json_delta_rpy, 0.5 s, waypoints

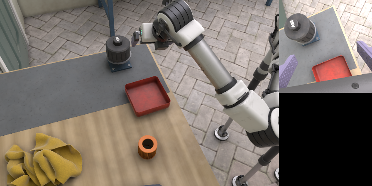R 689 -49 1007, 9 -55 -83, -100 -4 -8, 110. Camera 835 560 1575, -11 -59 -80, -99 15 3

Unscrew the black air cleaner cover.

{"arm": {"position": {"x": 89.9, "y": -109.7, "z": -69.5}, "rotation": {"roll": 31.1, "pitch": 4.1, "yaw": -15.1}}}
